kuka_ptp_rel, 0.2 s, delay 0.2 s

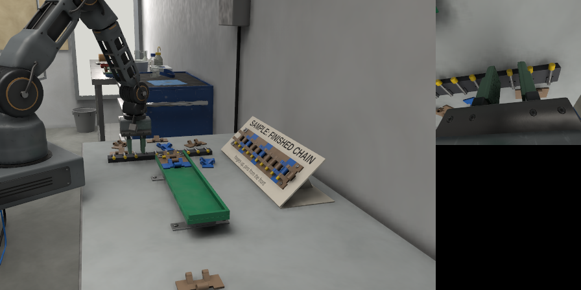R joints -7 35 118 0 27 -54, 447 50 51, -1 0 -100, -88 48 0, 30. Torso joints 584. Base. Camera -300 -1019 459, 70 65 -29, 69 -72 2

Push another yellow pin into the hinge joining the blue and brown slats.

; hold
